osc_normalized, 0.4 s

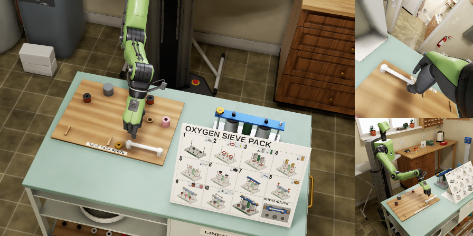R 667 -395 97, 0 0 -100, 79 -61 0, 23, tips 15 20 125, 15 73 125, 7 43 74, -10 41 66. Base. Camera 1708 -687 1500, -58 25 -78, 35 94 4

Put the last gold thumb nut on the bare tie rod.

[-0.056, -0.366, -0.251, 0.009, 0.007, -0.200, 0.51, 0.000, 0.000, 0.000, 0.000, 0.000, 0.000, 0.000, 0.000, 0.000, 0.000, 0.000, 0.000, 0.000, 0.000, 0.000]
